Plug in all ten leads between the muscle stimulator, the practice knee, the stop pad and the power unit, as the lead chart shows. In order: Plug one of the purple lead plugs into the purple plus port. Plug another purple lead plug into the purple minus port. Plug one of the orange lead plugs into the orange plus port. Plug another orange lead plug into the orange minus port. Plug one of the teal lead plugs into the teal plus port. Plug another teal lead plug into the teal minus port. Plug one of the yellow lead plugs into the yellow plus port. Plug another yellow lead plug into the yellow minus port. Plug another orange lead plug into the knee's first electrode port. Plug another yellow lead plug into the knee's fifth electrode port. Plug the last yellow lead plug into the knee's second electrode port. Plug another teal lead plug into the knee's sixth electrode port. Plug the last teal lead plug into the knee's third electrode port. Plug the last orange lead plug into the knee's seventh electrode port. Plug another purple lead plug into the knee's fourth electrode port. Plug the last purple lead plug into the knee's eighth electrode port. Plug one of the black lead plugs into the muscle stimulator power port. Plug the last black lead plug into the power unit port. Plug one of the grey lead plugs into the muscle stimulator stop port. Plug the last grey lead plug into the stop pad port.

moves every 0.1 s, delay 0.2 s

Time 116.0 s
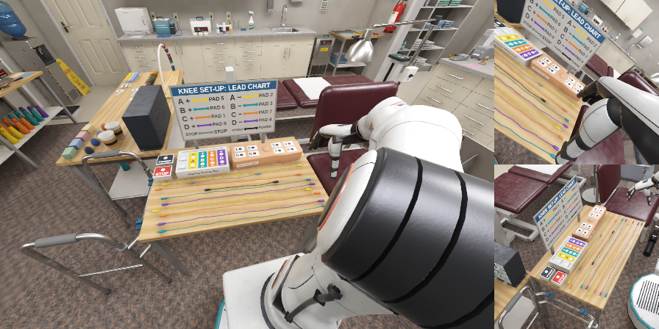C546 R573623376500600499478501597136t521485675i530648677m506649678r482650673l460647646e527532264 E487546

hold
Ri499500500m500498500
Ri497500500m500473498r500485502l500497502
Ri494500500m501437479r501441491l502469509
Ri493500499m502422446r502416458l509424494
Rm503444439r503428424l511413455
Rm502476456r501467433l506445432
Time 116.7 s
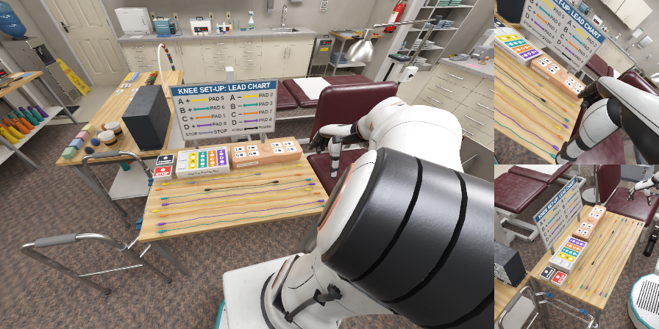C546 R573623376500600499478501598119t521485675i525648677m506601667r483609671l461627653e527532264 E487546

Rm501495483r501494464l502484451
R500500500m500498491l501501481
Rm500500493r501500498l501502495
R500497500l500501495
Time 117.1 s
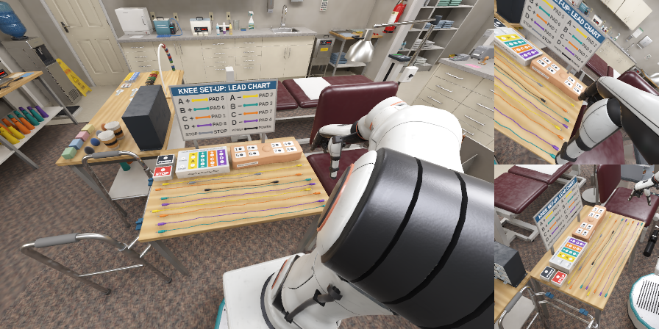C546 R573623376500600499478501598097t521484675i522643678m509562612r485557596l469555590e527532264 E487546

R500490500l500501496e500491500
R500482499e500482500
R500476499l501500499e500478499
R499475499e499479499
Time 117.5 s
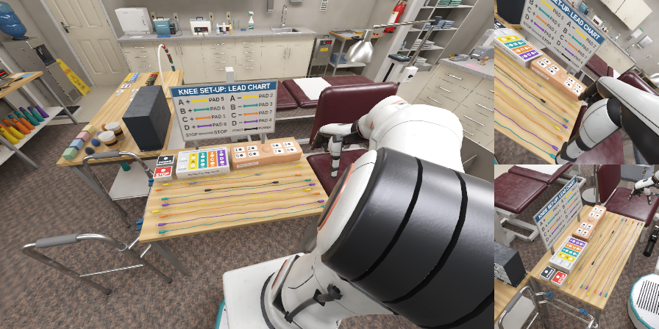C546 R573623376500600499478501598097t521484675i522643678m509562606r486557594l469556585e527533264 E487546

R500477500e500479500
R500478500e500479500
R500480500e500480500
R500480500e500480500
